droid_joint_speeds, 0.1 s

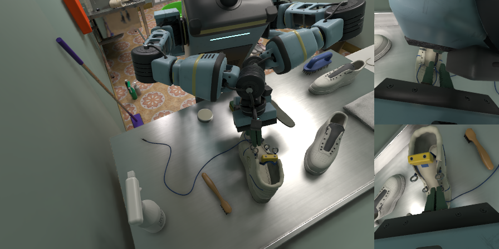R joints 130 20 -97 82 90 -74 -111, 615 -50 1039, 34 14 -93, -5 -98 -17, 2. L joints 136 10 -107 102 59 -68 -88, 568 -44 1027, 70 -14 -70, -20 -98 -1, 15. Torso joints 416. Base. Camera 886 -278 1560, -60 4 -80, 17 98 -8

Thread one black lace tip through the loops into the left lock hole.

[-0.09, -0.09, 0.14, -0.48, 0.42, -0.28, -0.18, 1.00, -0.03, -0.04, 0.08, -0.31, 0.33, 0.07, -0.36, 0.86, 0.000, 0.000, 0.000, 0.00]
